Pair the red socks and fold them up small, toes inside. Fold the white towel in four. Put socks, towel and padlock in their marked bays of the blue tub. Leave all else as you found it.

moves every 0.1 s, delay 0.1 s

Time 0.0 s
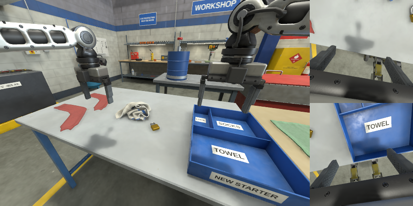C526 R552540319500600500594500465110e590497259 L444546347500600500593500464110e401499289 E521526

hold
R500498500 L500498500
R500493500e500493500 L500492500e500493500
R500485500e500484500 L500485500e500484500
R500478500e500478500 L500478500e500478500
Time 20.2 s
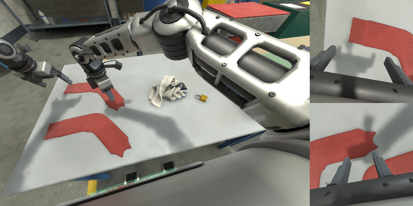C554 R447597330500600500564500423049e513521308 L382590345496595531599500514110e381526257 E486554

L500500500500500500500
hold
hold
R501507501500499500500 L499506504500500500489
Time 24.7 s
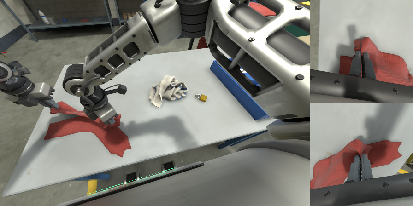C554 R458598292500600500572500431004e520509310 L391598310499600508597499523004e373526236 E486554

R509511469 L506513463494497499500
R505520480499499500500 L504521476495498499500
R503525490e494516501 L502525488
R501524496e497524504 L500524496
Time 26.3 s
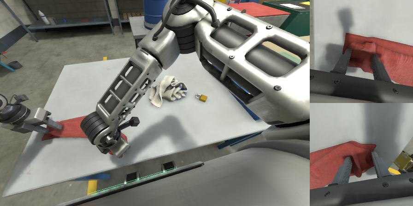C554 R465612277493600505574509434046e517519311 L388612294508600503596492526045e372530227 E486554

R500491500 L500492500
R502480501 L501482500500501500503
R511470507500502500500 L505472499500505500500
R522467514500505500500 L511469497501510501504
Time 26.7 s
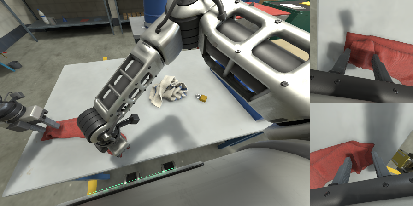C554 R467605278494600505574508433046e521514312 L389606294508600502597492523048e372529225 E486554

R534472521499507499500 L516477497502514502500
R542480525498508499500 L519488496502517503503
R545485528498509499500e555483509 L519494496501518504500
R546486529499510499500 L520494496501518503504
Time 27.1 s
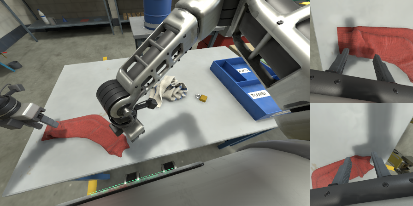C554 R481596286495600504567507426046e536508316 L395599292505600503600495503055e372528223 E486554

R546485528499510499500 L520494496502518503500
R547485528499509499500 L520494496502518503503
R546486528498509499500 L519494496501518504500
R546486529499510498500e558495486 L519494495501518504504e500495506
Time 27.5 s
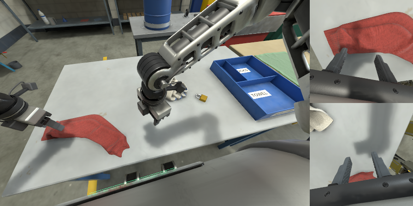C554 R501589298496600503556505417046e562502316 L403596290501600505597500477062e372528224 E486554

R546485528499510498500e556496481 L519494495501518503500
R546485528499509498500e554501478 L520493495500518503503
R546486528499509499500e550504475 L520494495500518504500
R546486529499509499500 L520494496500518504504
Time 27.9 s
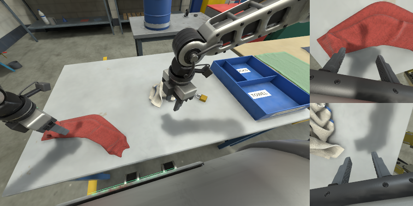C554 R521583310498600502544502410046e587502308 L412594288497600506587505452069e372526227 E486554

R544485528499509498500e540513475 L519494495500518503500
R540487525499509498500e534517478 L519494496500518503503
R531490520499507498500 L519495496500518504500
R522493514500504499500 L519496496499518504503
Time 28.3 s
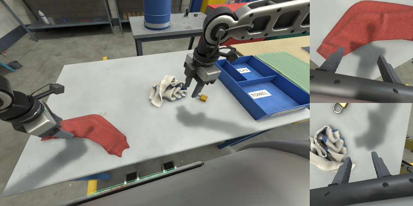C554 R540577321499600499531500405046e606508296 L421591286493599508569511428076e373524233 E486554

R511496507501502499500 L519497496499518503500
R503499502 L519498496499518503503
L519500496499518504500
L519501496499518504500
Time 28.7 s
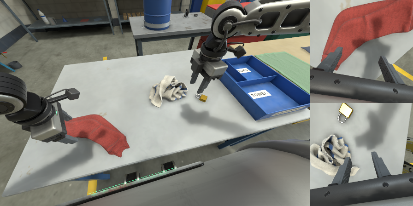C554 R543576323500600500529500404046e608508294 L429590284490599509546513412082e375523241 E486554

L519502496499518503500e507495521
L518503496499518503504
L518504497499518503500
L518505497499518503500
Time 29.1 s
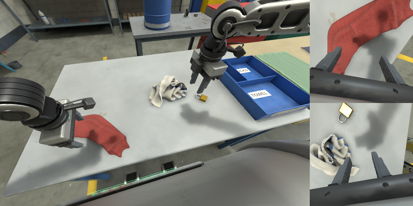C554 R543576323500600500529500404046e608508294 L436591283488599510524513404086e377522248 E486554

L518505497499518503500
L518505497499518503505
L518505497499518504500
L518505497499518504500
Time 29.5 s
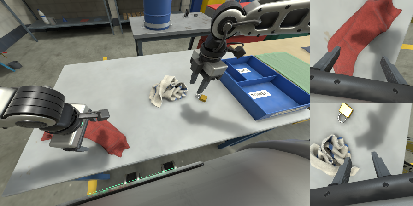C554 R543576323500600500529500404046e608508294 L444593282485598513494512401091e384522261 E486554

L519505497498518503500
L519505496498518503504
L518505497498518504500e522497525
L518504497499518504500
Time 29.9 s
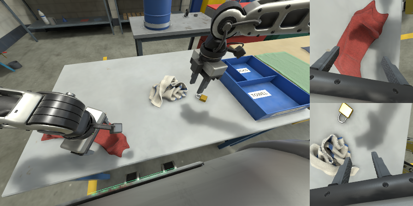C554 R543576323500600500529500404046e608508294 L451595280484598514470509405095e389523268 E486554

L518504497499518504500
L518505496498517504504
L517505497498517504500
L516504497498516504500
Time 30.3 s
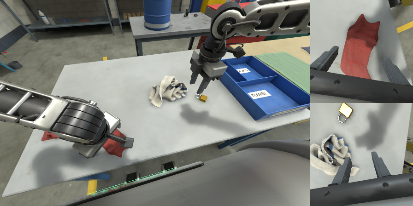C554 R543576323500600500529500404046e608508294 L459597279482597516446504416099e399523278 E486554

L513503498498512503500
L509502499499508502500
L504501499
hold
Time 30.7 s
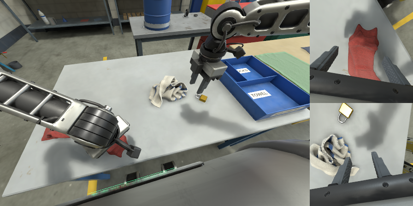C554 R543576323500600500529500404046e608508294 L464598278480596518433500426099e408523284 E486554

hold
hold
L499509500501499502500
L499518499503497504500
L499525498504497505500
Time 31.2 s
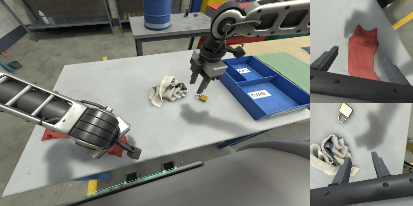C554 R543576323500600500529500404046e608508295 L464600278479596518434500425099e408524285 E486554

L499528498504497504500
L499525499
L499519500501499500481
L499510500500500500500
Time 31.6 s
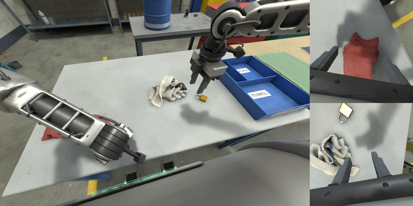C554 R543576323500600500529500404046e608508294 L463611277473594522437500423099e414533288 E486554

L499503501500500500465
hold
L498500502500500500490
L498500502500500500490
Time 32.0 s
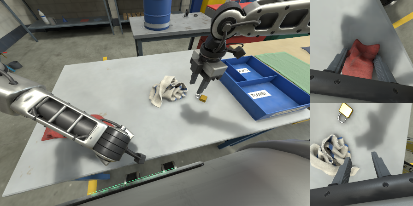C554 R543576323500600500529500404046e608508295 L463613277473594522437500423050e414534288 E486554

L498501502500500500490
L499500501500500500490
L498500501500500500490
L498500501500500500490
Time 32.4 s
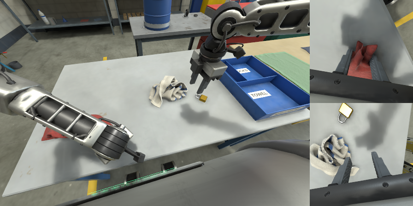C554 R543576323500600500529500404046e608508295 L462613278473594522437500422040e414534287 E486554

L499500501500500500490
L500500501500500500490
L500500501500500500490
L500501500500500500490
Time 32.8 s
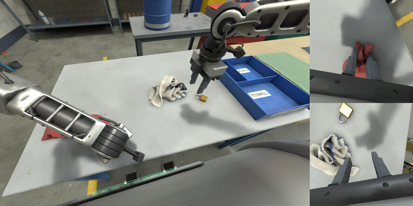C554 R543576323500600500529500404046e608508294 L462613278473594521437500422015e413533287 E486554

L500501500500500500492
L500500500500500500495
hold
hold
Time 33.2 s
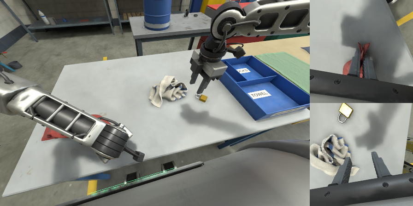C554 R543576323500600500529500404046e608508294 L462613279473594522437500422007e413533287 E486554

hold
L497497501500498497500
L495492503501496494500
L491486506502493490500
L489482508501491486500
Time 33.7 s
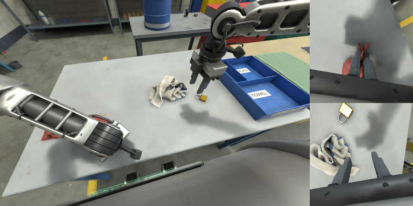C554 R543576323500600500529500404046e608508294 L460611279478595521440504420007e409532285 E486554

L487479510501490484500
L487478510501489484500
L487477510500489484500
L486478510499489484500
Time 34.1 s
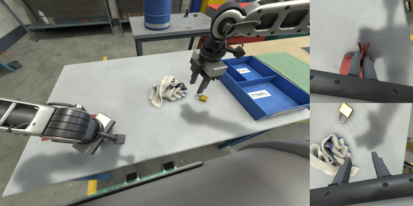C554 R543576323500600500529500404046e608508294 L454601284500598520458518411007e386524265 E486554

L486480510499489484500
L486482510498489484500
L486487510497489484500
L486492511497489483500
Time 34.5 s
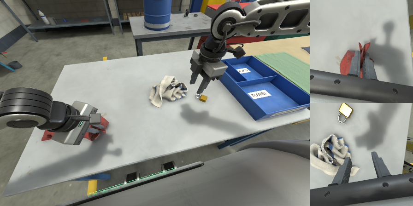C554 R543576323500600500529500404046e608508294 L448593288520596519478523405007e376523244 E486554

L486498510497489483500
L486501510496490484500
L486502510495490484500
L486503510495490484500
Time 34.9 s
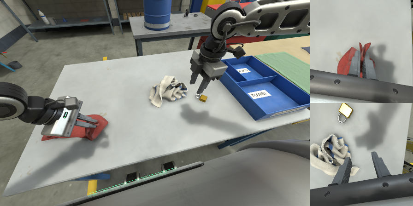C554 R543576323500600500529500404046e608508294 L443593292537591518495521402007e373526234 E486554

L485504510494490484500
L484505511493491484500
L480511515493490487500
L477520517492489490500
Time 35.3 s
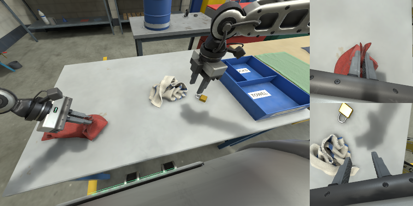C554 R543576323500600500529500404046e608508294 L437594297555582517513511401007e372529228 E486554

L478526516493490494500
L480528514494493497500e502505516
L486525510497496499500
L491519506499498500509
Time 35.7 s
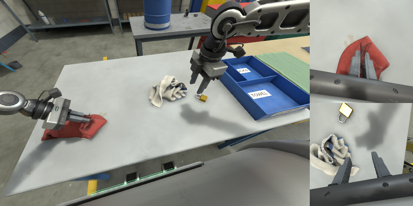C554 R543576323500600500529500404046e608508294 L428605303560579516526500403007e373531232 E486554

L495510502
L495502500500500501508
L490497497
L484494495500500500521
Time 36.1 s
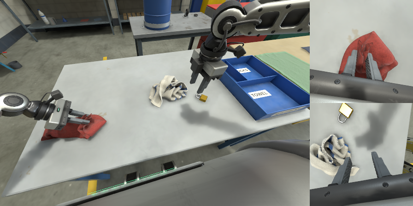C554 R543576323500600500529500404046e608508294 L424608304559579516526500404020e373532233 E486554

L482492495
L484491496500500500514
L489493497
L494495498
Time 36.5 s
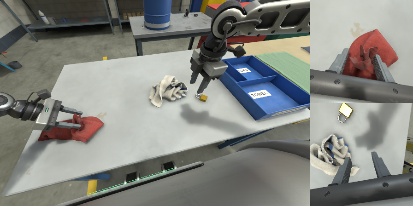C554 R543576323500600500529500404046e608508294 L418604302559579516526500404055e372531229 E486554

hold
hold
L500500500
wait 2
L498492499
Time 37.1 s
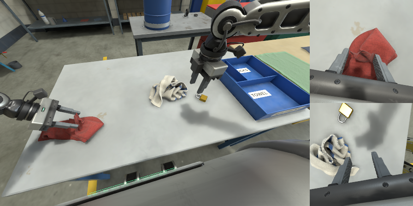C554 R543576323500600500529500404046e608508294 L417604302559579516526500404055e372531228 E486554

L495483498500500501505
L486476496500500502500
L475475493499500504512
L462485490497500507500
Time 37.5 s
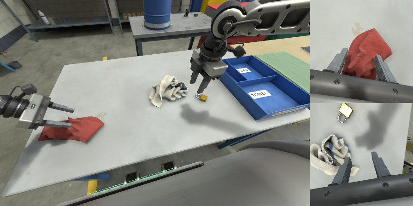C554 R543576323500600500529500404046e608508294 L411595300557581516527500404072e372529223 E486554

L453497487497500510513
L449504486497500511500
L449505486497500511510
L452505486497500511500
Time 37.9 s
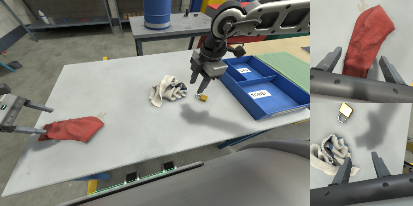C554 R543576323500600500529500404046e608508294 L393595295546588513527500404095e372529219 E486554

L456505487497500510505
L466503491497500508500e499497499
L478502494498500505500e499497501
L490501498e499498501
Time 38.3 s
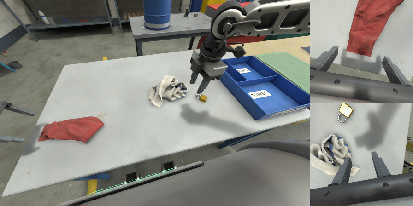C554 R543576323500600500529500404046e608508294 L376597291534594509527500404100e372529217 E486554

L497501499
hold
hold
L504506501500502501500
L509512502500504501500
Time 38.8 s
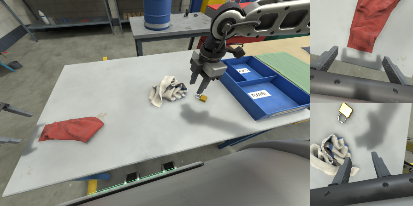C554 R543576323500600500529500404046e608508294 L375597290533594509527500404100e372529217 E486554

L514520503500506500500
L516524504500506500500
L513525503500505500500
L507522501
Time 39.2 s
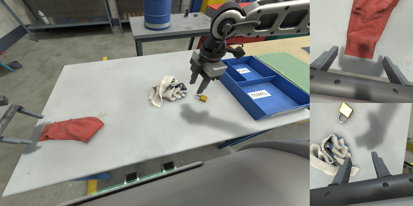C554 R543576323500600500529500404046e608508294 L381606292533594506518500402100e372530222 E486554

L502518500
L501514500500500500480
L501508501
L501503501500500500477
